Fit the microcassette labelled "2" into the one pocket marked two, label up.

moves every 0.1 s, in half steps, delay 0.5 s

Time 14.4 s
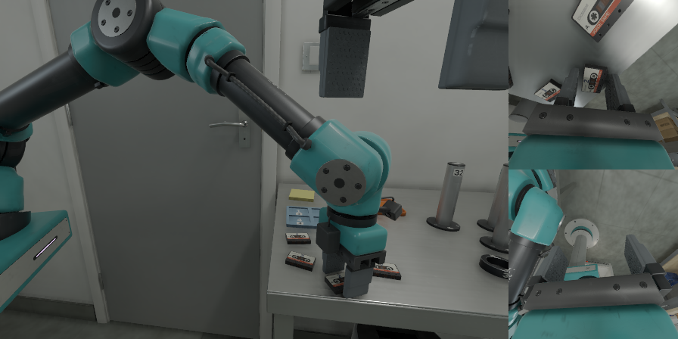C515 R524500288500600500525500403094 L538570329501600500529500404045

hold
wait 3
L500500500500500500496
hold
hold
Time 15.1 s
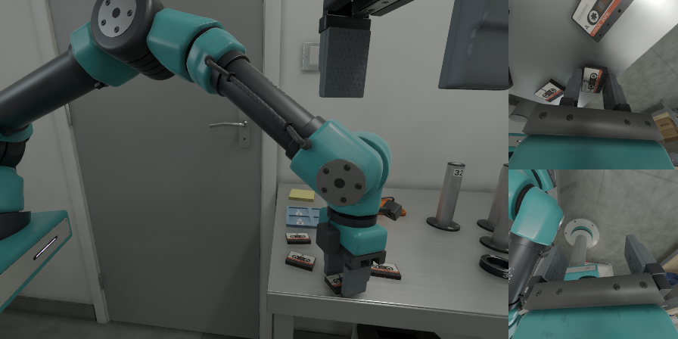C515 R524500288500600500525500403094 L538570329501600500529500404033

L501482509500502500500
L504466523500504500500
L507460551500510500500
L510466576500514500500
L512472591500516500500
L513482597501518502500
L514490598501518502500
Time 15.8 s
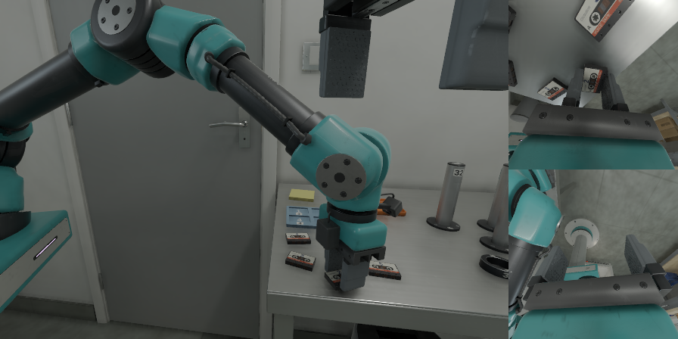C515 R524500288500600500525500403094 L539566332501600500527500404032

L515494600500518500500
L514496601500518500500
L514500601500518500500
L515504600500518500500
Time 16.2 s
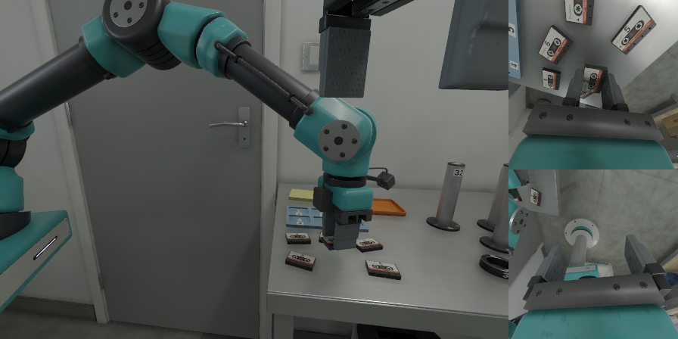C515 R524500288500600500525500403094 L541560350500600500516500401032

L514508598502518499500
L513512588503516501500
L511516573501514502500
L507520551500510500500
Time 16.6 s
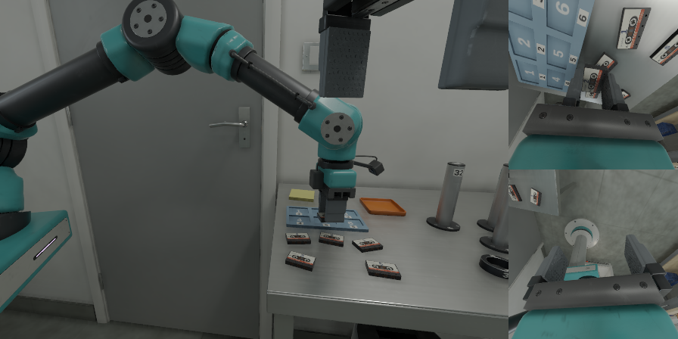C515 R524500288500600500525500403094 L544559372500600500502500400032

L503520533
L503512512
hold
L500500500
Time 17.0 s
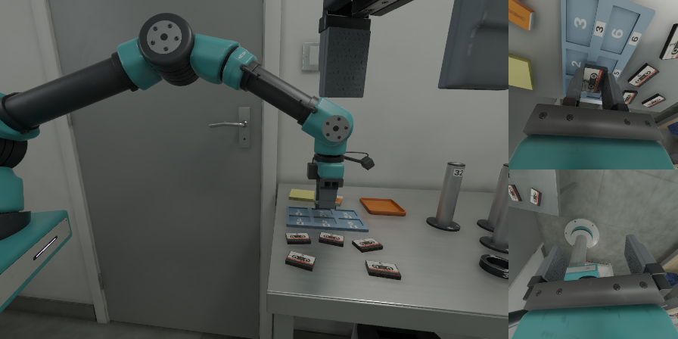C515 R524500288500600500525500403094 L547562391500600500489500401032

hold
L500502500
L500510500
L498516501
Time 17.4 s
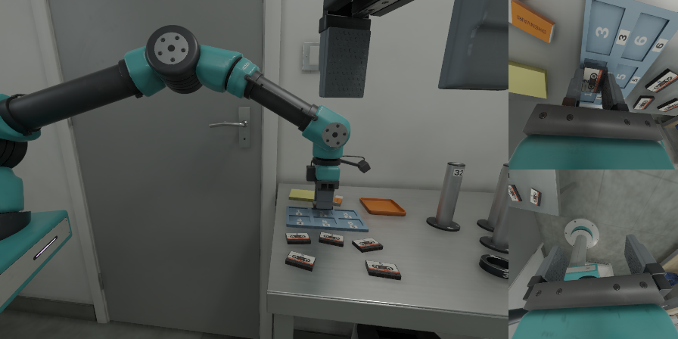C515 R524500288500600500525500403094 L547564395500600500488500401032

L498516501
L500512500
L500512500
L500510500
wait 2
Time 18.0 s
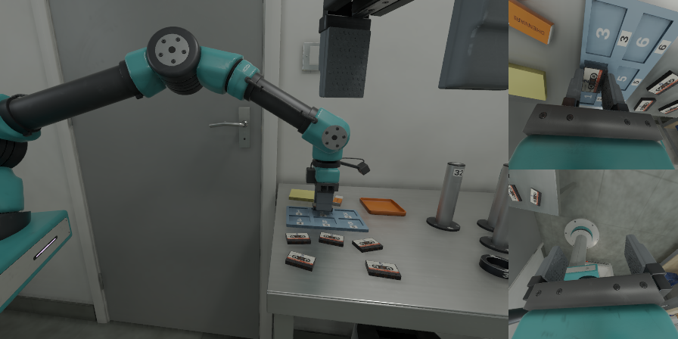C515 R524500288500600500525500403094 L547567395500600500488500401032

L500502500500500500510
L500500500500500500511
hold
hold
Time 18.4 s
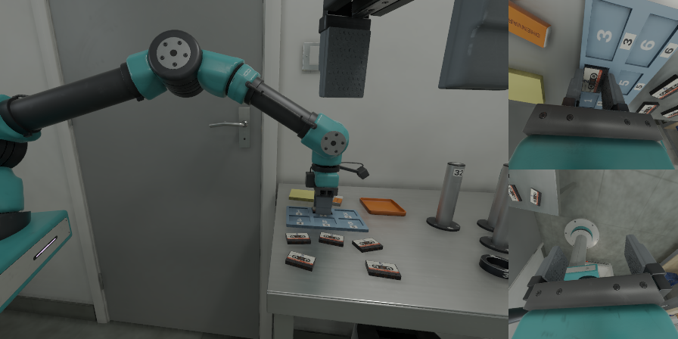C515 R524500288500600500525500403094 L547569395500600500488500401032

hold
L500496500500500500510
L500476500
L498452501500500500511
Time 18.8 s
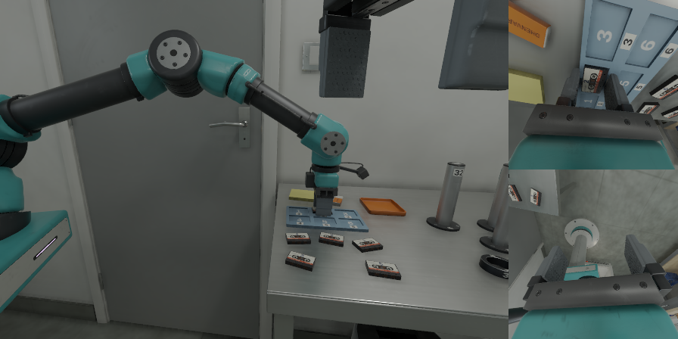C515 R524500288500600500525500403094 L547569395500600500488500401043

L494430506
L487416510
L475416520
L465424528
L463444531
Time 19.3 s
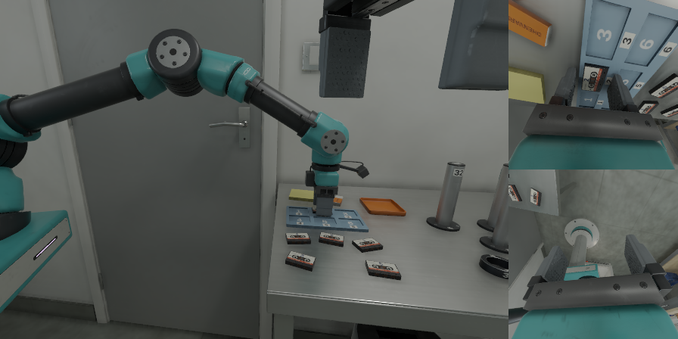C515 R524500288500600500525500403094 L547565396500600500488500401058

L465460528
L480480517
L493494504
hold
